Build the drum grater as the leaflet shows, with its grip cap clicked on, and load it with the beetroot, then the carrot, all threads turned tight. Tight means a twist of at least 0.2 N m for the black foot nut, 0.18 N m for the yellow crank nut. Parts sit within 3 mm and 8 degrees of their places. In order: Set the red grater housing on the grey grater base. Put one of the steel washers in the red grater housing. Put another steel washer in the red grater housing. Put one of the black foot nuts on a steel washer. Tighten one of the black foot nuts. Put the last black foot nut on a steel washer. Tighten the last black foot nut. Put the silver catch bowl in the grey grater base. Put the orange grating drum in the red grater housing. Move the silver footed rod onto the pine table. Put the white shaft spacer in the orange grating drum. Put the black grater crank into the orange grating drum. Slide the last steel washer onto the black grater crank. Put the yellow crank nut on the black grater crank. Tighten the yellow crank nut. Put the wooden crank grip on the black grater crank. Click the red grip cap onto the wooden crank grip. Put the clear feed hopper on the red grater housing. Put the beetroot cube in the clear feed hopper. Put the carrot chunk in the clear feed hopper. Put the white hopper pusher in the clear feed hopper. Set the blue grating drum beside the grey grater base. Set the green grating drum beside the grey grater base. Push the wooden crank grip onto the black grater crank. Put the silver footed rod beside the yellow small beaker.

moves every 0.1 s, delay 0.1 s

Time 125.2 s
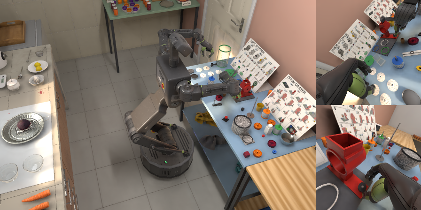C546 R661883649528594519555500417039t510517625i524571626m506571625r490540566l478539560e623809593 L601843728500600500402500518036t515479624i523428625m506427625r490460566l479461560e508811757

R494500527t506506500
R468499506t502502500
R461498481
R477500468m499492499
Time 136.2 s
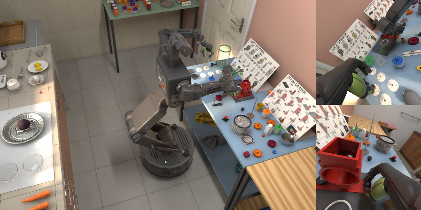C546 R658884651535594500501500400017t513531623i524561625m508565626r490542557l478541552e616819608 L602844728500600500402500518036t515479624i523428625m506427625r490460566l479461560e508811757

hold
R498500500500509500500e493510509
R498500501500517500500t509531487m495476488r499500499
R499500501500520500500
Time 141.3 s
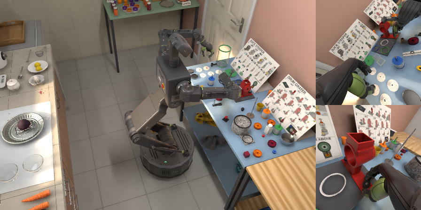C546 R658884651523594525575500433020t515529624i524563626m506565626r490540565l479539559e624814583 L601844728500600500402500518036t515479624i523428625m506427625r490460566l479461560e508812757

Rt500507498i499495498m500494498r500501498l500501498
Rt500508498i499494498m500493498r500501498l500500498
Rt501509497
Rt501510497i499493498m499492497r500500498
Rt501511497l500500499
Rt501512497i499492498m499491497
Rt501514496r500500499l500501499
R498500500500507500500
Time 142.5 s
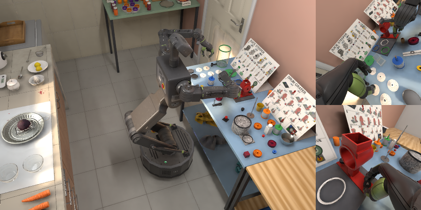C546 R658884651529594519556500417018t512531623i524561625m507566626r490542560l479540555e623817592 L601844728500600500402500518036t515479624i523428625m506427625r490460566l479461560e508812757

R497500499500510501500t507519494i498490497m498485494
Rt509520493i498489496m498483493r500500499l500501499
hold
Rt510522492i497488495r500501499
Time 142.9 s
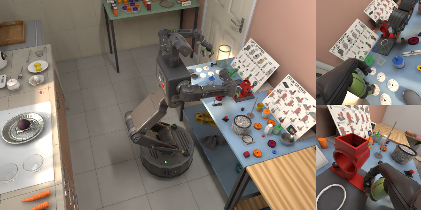C546 R658884651530594515545500411017t511532623i525561625m506565626r490542559l478541554e622818594 L601844728500600500402500518036t515479624i523428625m506427625r490460566l479461560e508811757

R498500499500507500500
R498500500501518500500t510524491i496487495m499483492r500501499l500500499
R498500500501525500500
R498500500500526500500t512525490i496486495m499481492r500500499
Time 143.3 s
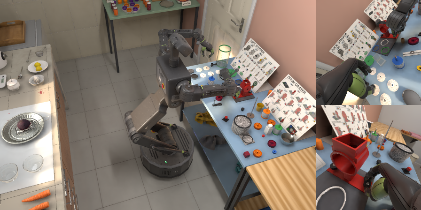C546 R658884651533594511530500405016t510532623i525561625m506565626r490543558l478541553e620820600 L601844728500600500402500518036t515479624i523428625m506427625r490460566l479461560e508811757

R498500499500520500500t513527489i497485494m500481491r500500499
R497500499500510500500
Rt515529488i496484494m500480491r500500499l500501499
Rt516529487i495484493m498478490
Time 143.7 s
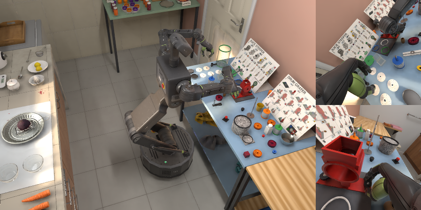C546 R658884651534594503509500400016t510533623i526561625m507566626r490543557l478541552e618822605 L601844728500600500402500518036t515479624i523428625m506427625r490460566l479461560e508811757

hold
R498500499500508501500
R498500499500517500500t517530487i496483493m501480491r499501499
R498500499501517500500
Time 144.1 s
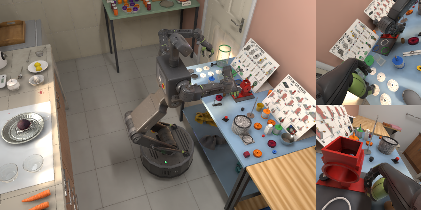C546 R658884651534594501502500400015t510532623i524561625m503565625r490542557l478542551e616822609 L601844728500600500402500518036t515479624i523428625m506427625r490460566l479461560e508811757

R498500499501510500500
Rt518530486
hold
hold
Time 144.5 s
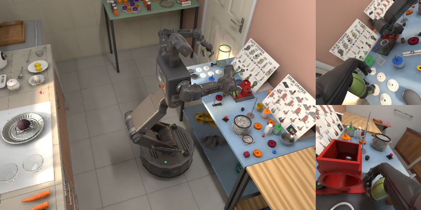C546 R658884651534594497491500400015t510532623i525560625m504565626r489543556l478542551e614823611 L601844728500600500402500518036t515479624i523428625m506427625r490460566l479461560e508812757

R498500499500507500500t519530486
R499500500500515500500i495482492
R499500500500516500500
R498500499
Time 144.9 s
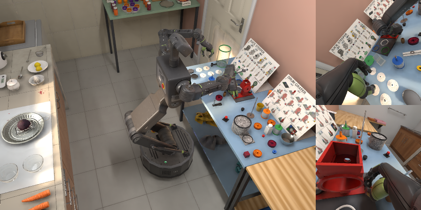C546 R659884650533594491477499403002t525543619i522556624m504564625r489543556l478542551e610824617 L602844728500600500402500518036t515479624i523428625m506427625r490460566l479461560e508812757

Rt494519492i498487495
Rt492510496m501484493l501500499
Rt493511495i499486494m501484493
Rt496511495i499484494m501483493
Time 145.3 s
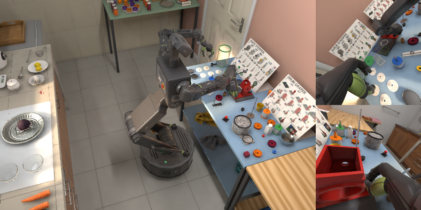C546 R659884650533594491474499403000t526552617i522557624m505560624r489543556l478542551e610824618 L601843727500600500402500518036t515479624i523428625m506427625r490460566l479461560e508812757

R496494505t495506497i499487495m501486494r500500501l500500501
R493485506t492490504i500500499m501498498r501498503l501498503
R493483505t489473507i501513500m500510499r500499505l501497505
R496489503t490469507i501517501m500513500r500499506l500498504
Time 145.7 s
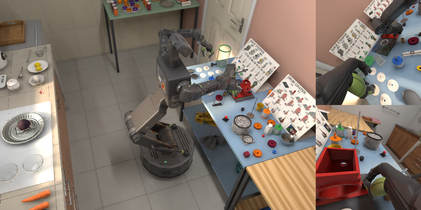C546 R656880652533594492475500403004t521542621i523560624m506562624r490542559l479540554e612822616 L601844728500600500402500518036t515479624i523428625m506427625r490460566l479461560e508812757

Rm500513501r500499504l500499503
Rr500500502
Rr500500502l501500502
Rr500500502
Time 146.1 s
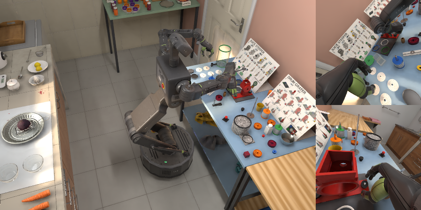C546 R656880652533594492475500403040t515519625i523574625m507575625r490541563l478539557e612821616 L601844728500600500402500518036t515479624i523428625m506427625r490460566l479461560e508812757

Rl501500502
R499499498m500499500r500499501l500500502
Rr500499501
Rr500499501
hold
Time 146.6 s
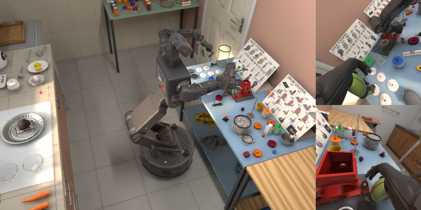C546 R656880652533594492475500403040t515519625i523574625m506574625r490540566l478539559e612821616 L601844728500600500402500518036t515479624i523428625m506427625r490460566l479461560e508812757

hold
L496495518500496500500
L492491537500492500500
L490489546500491500500
L491489545500491500500
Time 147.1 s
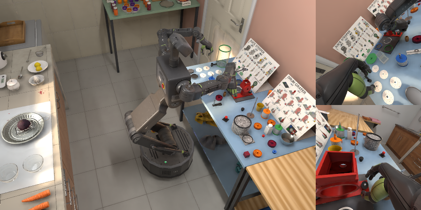C546 R656880651533594492475500403040t515519625i523574625m506574625r490540566l478539559e612821616 L599841738500600500401500511036t515478624i523428625m506427625r490460566l479461560e503810757

L491489545500491500500
L491489544500491500500
L491490544501490500500
L491489545501490500500
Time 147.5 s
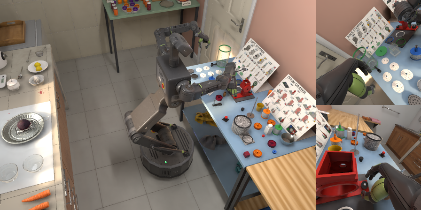C546 R656880652533594492475500403040t515519625i523574625m506574625r490540566l478539559e612821616 L596837758499600499400499497036t515478624i523428625m506427625r490460566l479461560e499809756

L491489545501491500500
L492490541500492500500
L495493525500495500500
L498497507501498500500
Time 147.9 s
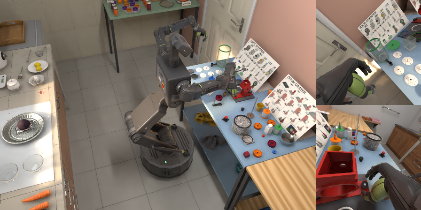C546 R656880652533594491475500403040t515519625i523574625m506574625r490540566l478539559e612821616 L592834777500600499401499484036t515478624i523428625m506427625r490460566l479461560e500809756

hold
L499498498
Rt500502500i500499500
Rt500507499i500497500m500497500r500500499l501500499
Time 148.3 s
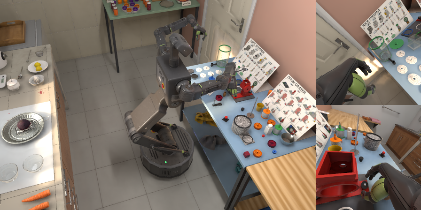C546 R656880651533594492475500403040t515519625i523574625m506574625r490540566l478539559e612821616 L592834777499600500401499484036t515478624i523428625m506427625r490460566l479461560e499809756

Rt500502500i500499500m500499500r500500501l501500500
Ri500499500m500499500r500500501
hold
Rt500499500
R498495498
R494480496501498500500e509482490
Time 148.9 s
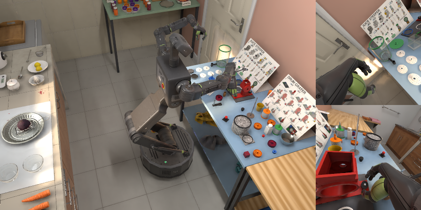C546 R656879651533594491475500403036t515521625i523572625m506572625r490540567l479539559e612821615 L592834777499600500401499484036t515478624i523428625m506427625r490460566l479461560e499809756

R491466490500496500500e515466481
R495466474498490501500e519458466 Le501501500
R500474459497485502500e519457455 L499499498
R504479451497482502500e514454451
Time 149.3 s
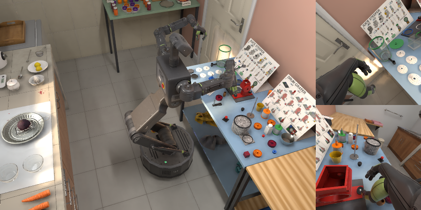C546 R655868645534594494486499401036t515521625i523572625m506572625r490540567l479539559e620805601 L592834778499600500401499484036t515478624i523428625m506427625r490460566l479461560e499809756

R505482450497481502500e509462451
R505483452497481503500e503466451
R505482453497482503500e498466452
R505483452497482502500e495472450
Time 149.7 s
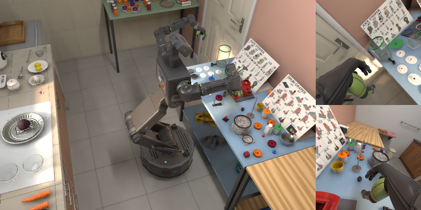C546 R657860624532595499514494401036t515521625i523572625m506572625r490540567l479539559e622788579 L592834777499600500401499484036t515478624i523428625m506427625r490460566l479461560e499809756

R505483452497481502500
R506484452497481502500
R506483452497482502500e485493441
R506483452497482501500
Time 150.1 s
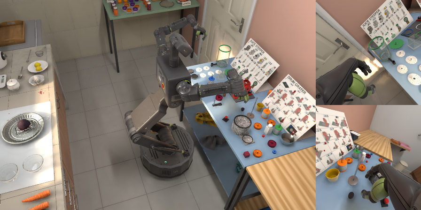C546 R660853604529596504541491409036t515521625i523572625m506572625r490540567l479539559e618782554 L592834777500600500401499484036t515478624i523428625m506427625r490460566l479461560e499809756

R506483452497481501500
R505483453497481501500e471506440
R505483453497482502500e468518440
R506483453497482502500e464528442
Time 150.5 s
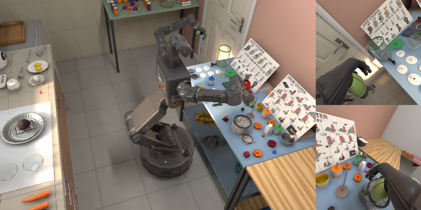C546 R663846584526596507565488425036t515521625i523572625m506572625r490540567l479539559e606785527 L592834777500600500401500484036t515478624i523428625m506427625r490460566l479461560e499809756

R507484452497481501500
R507484451497481501500
R505484455497482501500
R503490472498489500500
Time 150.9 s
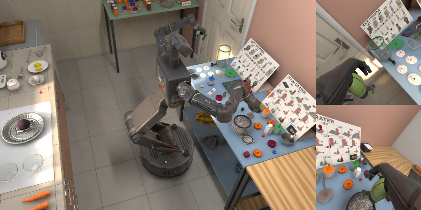C546 R666839564521597510583488446036t515521625i523572625m506572625r490540567l479539559e588797508 L592834777499600500401499484036t515478624i523428625m506427625r490460566l479461560e500809756

hold
R500499500
hold
hold
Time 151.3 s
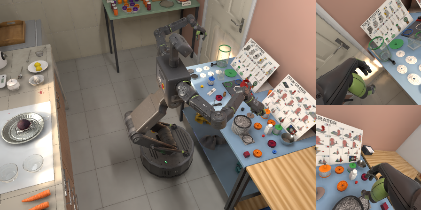C546 R667838559520597510587487452036t515521625i523572625m506572625r490540567l479539560e586798506 L592834777499600500401499484036t515478624i523428625m506427625r490460566l479461560e500809756

B500497500
B500491500
B500483500
B500476500
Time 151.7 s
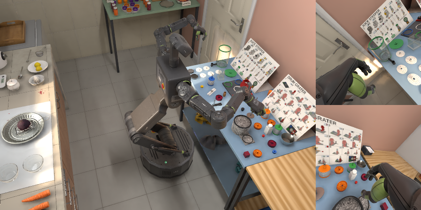C546 R667837558521597509586486452036t515521625i523572625m506572625r490540567l479539560e588798503 L592834776500600499401500484036t515478624i523428625m506427625r490460566l479461560e501809753

B500470501
B500465501
B501459501
B501454500
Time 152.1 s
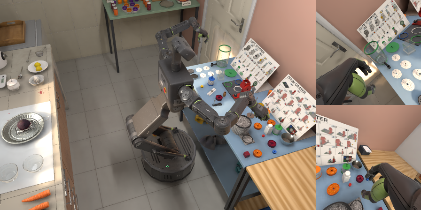C546 R672838544520597510586487452036t515521625i523572625m506572625r490540567l479539560e592798489 L597833762500600500401500483036t515478624i523428625m506427625r490460566l479461560e505809739

B500449501
B500444501
B500440501
B500437501
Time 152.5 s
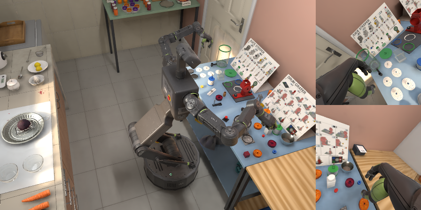C546 R679838523520597510587487452036t515521625i523572625m506572625r490540567l479539560e600798466 L604834741500600500401499483036t515478624i523428625m506427625r490460566l479461560e512809716

B501434501
B501432501
B501431501
B500430501
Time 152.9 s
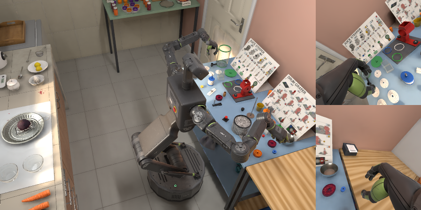C546 R689838496520597510587487452036t515521625i523572625m506572625r490540567l479539560e610798439 L613834714500600500401499483036t515478624i523428625m506427625r490460566l479461560e521809689

B500430501
B500430501
B501431501
B501433501
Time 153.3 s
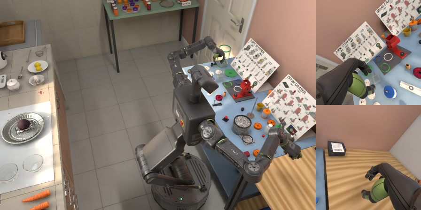C546 R699838468520597510587487452036t515521625i523572625m506572625r490540567l479539560e621798411 L622834685500600500402499483036t515478624i523428625m506427625r490460566l479461560e531809660

B500436501
B500439501
B500442501
B501446501
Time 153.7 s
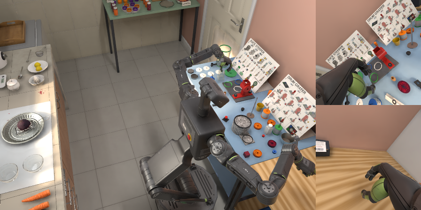C546 R708838442520597510587487453036t515521625i523572625m506572625r490540567l479539560e630798386 L631833659499600500402499482036t515478624i523428625m506427625r490460566l479461560e539809634

B500451501
B500457500
B500462500
B501468501
